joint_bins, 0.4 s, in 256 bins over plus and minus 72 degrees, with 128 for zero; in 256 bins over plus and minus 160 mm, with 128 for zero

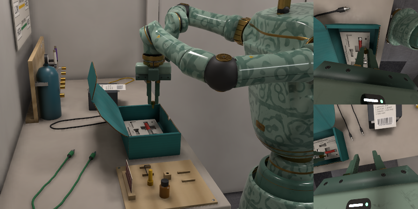R joints 120 54 -97 129 105 -98 106, 511 -208 145, 43 1 -91, 0 -100 -1, 40. L joints 99 2 -76 75 126 -129 15, 545 -31 108, -1 1 -100, -98 21 1, 12. Torso joints 193. Base. Camera 786 1007 483, -22 -91 -34, -97 23 2

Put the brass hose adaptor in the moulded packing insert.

128 128 128 128 128 128 128 92 119 124 126 125 115 135 126 1 128 128 128 128
